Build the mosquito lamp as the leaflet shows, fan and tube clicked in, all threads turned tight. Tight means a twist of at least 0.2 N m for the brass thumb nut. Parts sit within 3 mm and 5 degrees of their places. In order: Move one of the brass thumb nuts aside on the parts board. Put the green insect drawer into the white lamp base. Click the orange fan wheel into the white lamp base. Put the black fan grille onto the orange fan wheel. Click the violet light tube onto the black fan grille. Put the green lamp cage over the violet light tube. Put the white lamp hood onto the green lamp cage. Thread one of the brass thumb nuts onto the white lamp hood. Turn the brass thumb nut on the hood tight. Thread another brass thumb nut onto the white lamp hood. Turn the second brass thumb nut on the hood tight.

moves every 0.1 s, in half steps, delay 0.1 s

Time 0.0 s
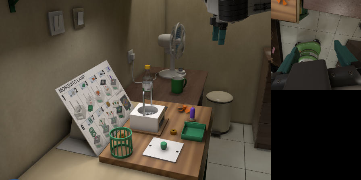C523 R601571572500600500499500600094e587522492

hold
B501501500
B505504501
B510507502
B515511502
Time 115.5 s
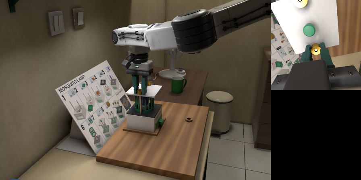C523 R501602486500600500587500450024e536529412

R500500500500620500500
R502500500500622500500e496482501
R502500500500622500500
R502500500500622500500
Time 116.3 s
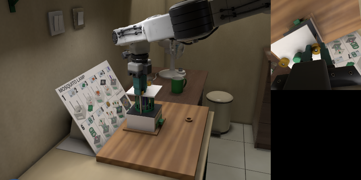C523 R501602486500600500434500425024e534523413

hold
hold
hold
R500498500500452500500e500502500
R500498500500404500500
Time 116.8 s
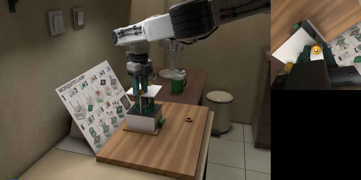C523 R501602486500600500426500433034e534523413

R500500500500384500500e502510500
R502500500500382500500
R500498500500382500500
R500500500500382500500e505514497
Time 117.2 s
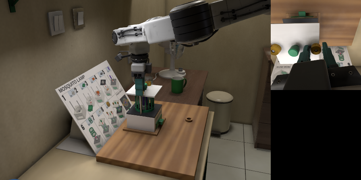C523 R501602486500600500494500400034e535525413

R500500500500382500500
R500498500500384500500e502510500
R502500498500384500500
R502500500500382500500
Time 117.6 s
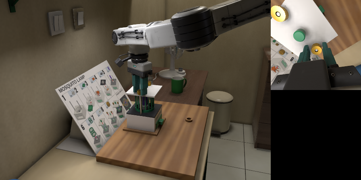C523 R501602486500600500579500439034e536529412

R500500500500382500500e504516501
R500498500498382500500
R500498500500382500500
R502500502500384500500e506520501
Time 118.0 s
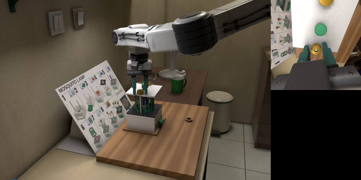C523 R501602486500600500599500511034e536532412

R500500500500384500500
R500500500500382500500
R500500500500382500500e508522501
R502500500500382500500
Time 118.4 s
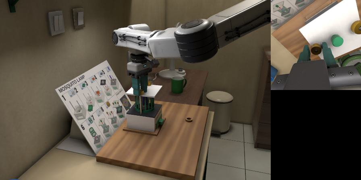C523 R501602486500600500555500583034e538537412

R500498500500382500500e508522503
R500500500500382500500
R500498500500384500500e509526504
R502500500500384500500
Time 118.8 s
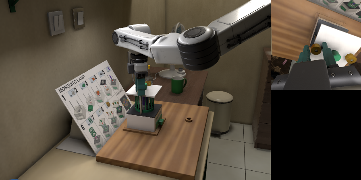C523 R501602486500600500461500592034e541544413

R500500500500382500500e511528506
R500500500500390500480
R500498500500430500500
hold
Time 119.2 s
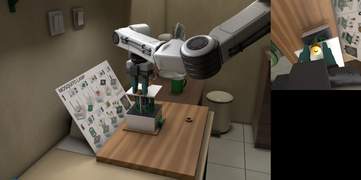C523 R501602486500600500407500536034e543549415

hold
hold
R500500500
R500500500500508500500
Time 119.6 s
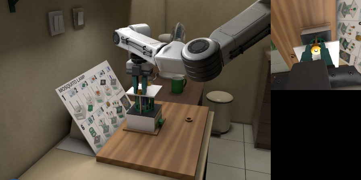C523 R501602486500600500405500532025e543549415

R500500500500546500500e493482495
R500500500500588500500
R500500500500608500500
R500500500500612500500e489470494
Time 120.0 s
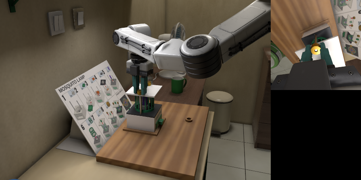C523 R501602486500600500421500561024e542546414

R500500500500612500500
R500500500500612500500
R500500500500614500500e491474496
R500500500500614500500
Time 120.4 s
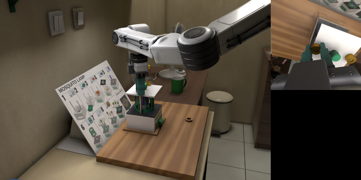C523 R501602486500600500502500600024e539539413

R500500500500612500500e490472498
R500500500500612500500
R500500500500614500500
R500500500500614500500e494480497
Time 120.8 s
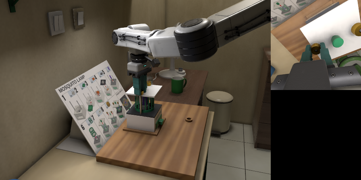C523 R501602486500600500576500565024e537535413

R500500500502612500500
R500500500500612500500e494478499
R500500500500614500500
R500500500500614500500
